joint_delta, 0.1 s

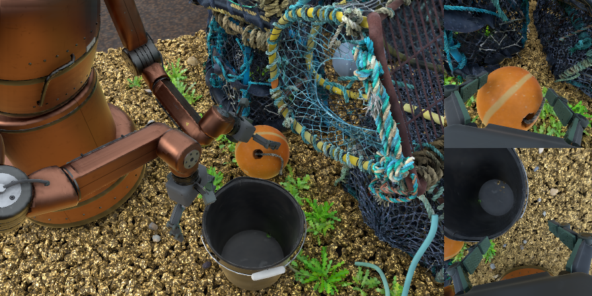R joints 78 45 -76 103 60 -77 78, 661 -94 312, 0 0 -100, 0 -100 0, 138. L joints 28 6 -14 75 -43 -78 101, 627 364 193, 27 66 -70, 92 -38 0, 138. Torso joints 21. Camera 1103 -532 1243, -40 54 -74, 85 52 -8

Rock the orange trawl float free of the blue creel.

L503499502491500501507500
